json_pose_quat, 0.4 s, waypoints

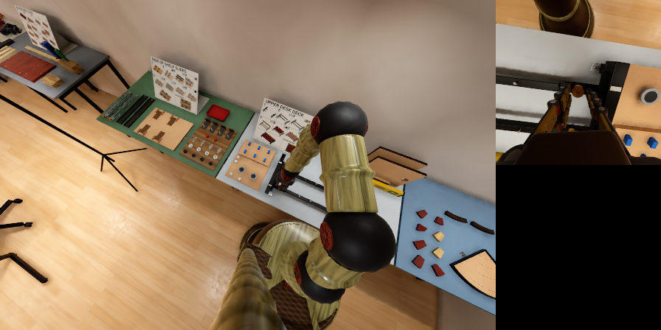R 384 169 63, 0 0 -100, -18 98 0, 32. Base. Camera 31 221 1057, 36 18 -92, 44 -90 0
{"arm": {"position": [0.384, 0.169, 0.063], "rotation": [0.002, -0.093, 0.996, 0.000], "gripper": 0.032}, "base": [0.000, 0.000, 0.000]}

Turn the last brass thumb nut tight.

{"arm": {"position": [0.378, 0.167, 0.064], "rotation": [0.003, -0.092, 0.996, 0.001]}}
